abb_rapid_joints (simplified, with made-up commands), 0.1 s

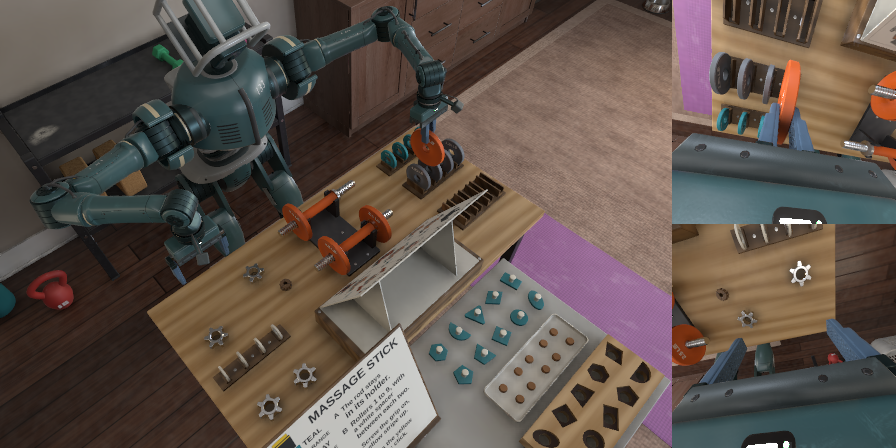R joints 122 70 -108 112 -75 99 -139, 390 -335 248, -2 -1 -100, 0 -100 1, 110. L joints 122 73 -115 102 97 -88 28, 446 402 214, 11 1 -99, 1 -100 -1, 14. Torso joints 353. Base. Camera 1085 -508 1216, -46 39 -79, 67 74 -3
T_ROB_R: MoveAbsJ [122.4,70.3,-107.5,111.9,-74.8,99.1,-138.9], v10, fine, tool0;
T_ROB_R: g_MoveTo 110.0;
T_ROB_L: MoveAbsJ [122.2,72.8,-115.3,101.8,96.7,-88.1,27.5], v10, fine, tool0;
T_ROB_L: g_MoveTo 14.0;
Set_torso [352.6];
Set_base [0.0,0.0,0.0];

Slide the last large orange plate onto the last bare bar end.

T_ROB_R: MoveAbsJ [122.5,70.4,-107.5,112.0,-74.8,99.2,-139.0], v10, fine, tool0;
T_ROB_L: MoveAbsJ [123.7,71.3,-114.1,109.7,100.9,-92.5,36.3], v400, fine, tool0;
T_ROB_L: g_MoveTo 0.0;
Set_torso [351.7];
Set_base [-0.2,0.1,0.0];
